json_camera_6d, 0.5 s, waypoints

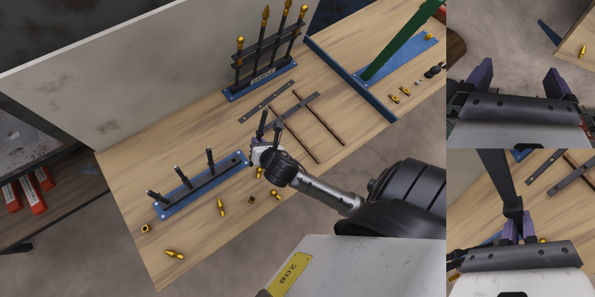R 118 -20 726, -24 -46 86, 97 -9 22, 12. L -428 472 435, 0 37 93, 71 -66 26, 94. Base. Head -45 69. Camera 850, 0 -37 -93
{"right": {"position": [0.118, -0.020, 0.726], "rotation": [0.023, -0.884, -0.468, 0.970, -0.093, 0.223], "gripper": 0.012}, "left": {"position": [-0.428, 0.472, 0.435], "rotation": [-0.706, -0.659, 0.260, 0.709, -0.657, 0.259], "gripper": 0.094}, "base": [0.000, 0.000, 0.000], "head": [-0.783, 1.196]}

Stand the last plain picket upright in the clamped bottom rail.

{"right": {"position": [0.050, -0.005, 0.714], "rotation": [-0.150, -0.605, -0.782, 0.854, -0.478, 0.206], "gripper": 0.000}, "left": {"position": [-0.428, 0.472, 0.435], "rotation": [-0.705, -0.659, 0.260, 0.709, -0.657, 0.258], "gripper": 0.094}, "base": [0.000, 0.000, 0.000], "head": [-0.780, 1.196]}
